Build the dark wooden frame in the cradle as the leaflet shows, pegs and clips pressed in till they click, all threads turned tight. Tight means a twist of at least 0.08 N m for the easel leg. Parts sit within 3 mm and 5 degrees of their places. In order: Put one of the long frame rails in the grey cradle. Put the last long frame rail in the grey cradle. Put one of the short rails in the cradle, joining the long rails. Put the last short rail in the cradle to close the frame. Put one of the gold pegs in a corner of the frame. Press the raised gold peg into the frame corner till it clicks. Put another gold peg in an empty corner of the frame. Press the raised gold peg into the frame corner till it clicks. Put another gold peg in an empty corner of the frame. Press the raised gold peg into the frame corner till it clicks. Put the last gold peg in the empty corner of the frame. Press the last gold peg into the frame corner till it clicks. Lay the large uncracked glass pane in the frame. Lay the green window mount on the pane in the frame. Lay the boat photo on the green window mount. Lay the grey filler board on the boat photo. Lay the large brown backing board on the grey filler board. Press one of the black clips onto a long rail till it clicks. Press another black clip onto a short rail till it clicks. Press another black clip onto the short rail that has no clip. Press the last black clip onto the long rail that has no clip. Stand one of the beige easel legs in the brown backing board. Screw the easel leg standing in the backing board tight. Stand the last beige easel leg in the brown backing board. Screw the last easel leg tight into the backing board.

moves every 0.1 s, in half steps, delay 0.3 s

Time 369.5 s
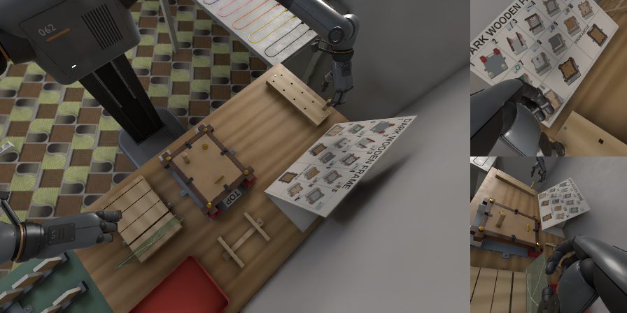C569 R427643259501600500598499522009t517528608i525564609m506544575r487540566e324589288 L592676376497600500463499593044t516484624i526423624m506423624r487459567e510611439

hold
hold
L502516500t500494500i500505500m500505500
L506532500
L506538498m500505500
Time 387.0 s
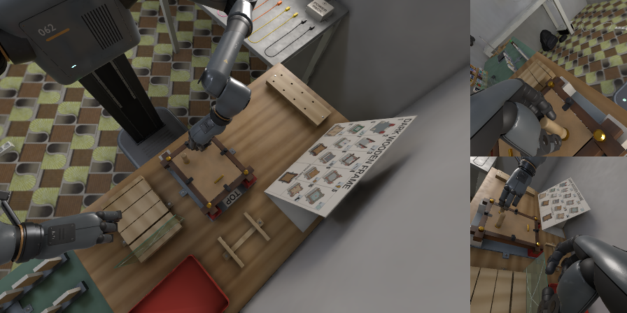C569 R427643259501600500598499522009t517528608i525564609m506544575r487540566e324588288 L479675330499600502578499563022t517472623i525435625m506434625r487459565e508627427

L496500500500398500500
L496502498500398500500
L496502496500396500500
L498500498500398498500
L498500498500396498500
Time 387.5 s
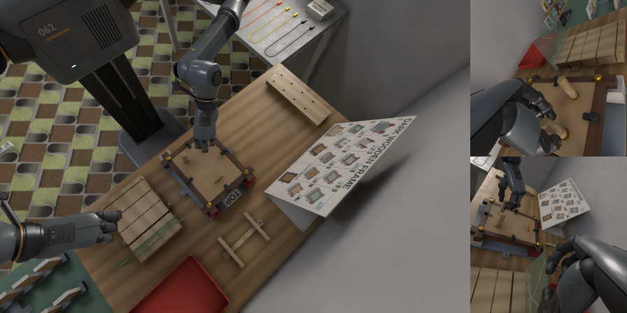C569 R427643259501600500598499522009t517528608i525564609m506544575r487540566e324588288 L478675330498600502493498600022t517472623i525435625m506434625r487460566e505631440

L498498498500416498500
L498498500500456498500
hold
hold
Lt500498500i500502500m500503499
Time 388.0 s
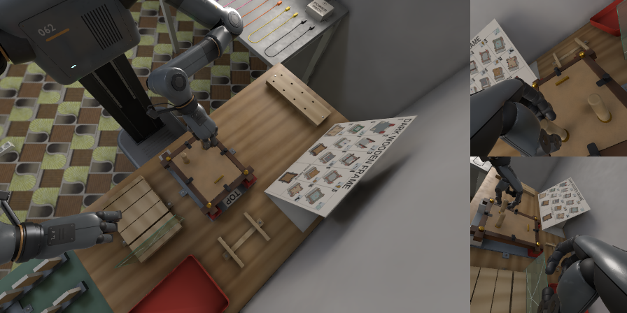C569 R427643259501600500598499522009t517528608i525564609m506544575r487540566e324588288 L478675330496600500420497560022t517472623i525435625m506434625r487460566e498648425

L500500500500504498500t500495500i500505500m500506499
L500502498502506498500m500506500
L500502500502510498500t500496500i500505500m500505500
L500502500500514498500i500505500m500505500
L500502502500522498500t500501500i500501500m500503500
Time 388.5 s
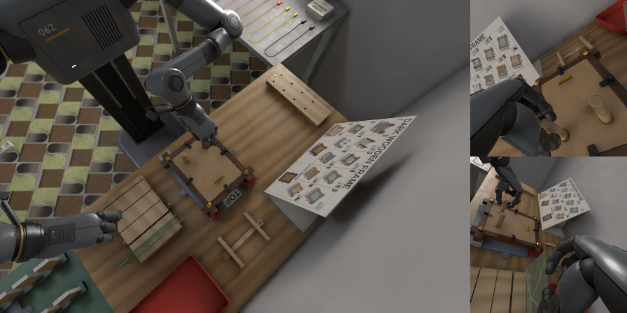C569 R427643259501600500598499522009t517528608i525564609m506544575r487540566e324588288 L478675330498600500420498560015t517470624i525437625m506438624r487460566e497649424

L500502502500534498500t501491497i500504498m500504498r500500499
L500502502500560500500t502479493i499509496m500507496r500500497
L500500504500586502500t503471488i499514495m500511494
L502500504500598500500r500500497
L502500504500600500500t503474489i499514495m500512494r500500497
